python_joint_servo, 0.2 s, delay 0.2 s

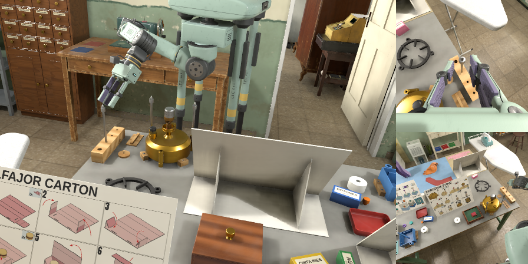R joints 90 106 -70 132 -103 76 69, 688 -161 1002, 63 -22 -74, -32 -95 0, 34. Torso joints 618. Base. Camera 1593 509 1485, -83 -30 -47, -38 92 7
arm.servo_j([1.568, 1.854, -1.220, 2.306, -1.804, 1.328, 1.197])
arm.gripper.move(0.034)
torso.move(0.618)
base.move(0.000, 0.000, 0.000)

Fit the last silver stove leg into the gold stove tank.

arm.servo_j([1.530, 1.838, -1.282, 2.259, -1.856, 1.301, 1.185])
